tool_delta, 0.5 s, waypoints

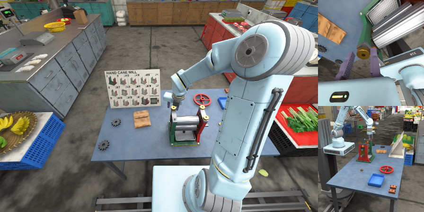R 100 529 440, 0 100 0, 93 0 -36, 40. Base. Head 0 49. Camera 779, 0 76 65, 100 0 0

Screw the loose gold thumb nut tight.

R500498500500500500478 B500500500
